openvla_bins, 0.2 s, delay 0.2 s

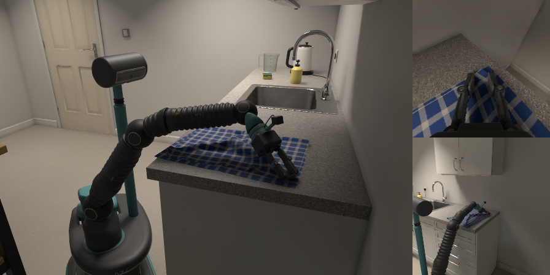R 229 98 799, 45 76 -46, -85 21 -48, 29. Camera 1333, -1 -92 -39

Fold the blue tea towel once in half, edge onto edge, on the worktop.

126 129 126 127 128 127 119
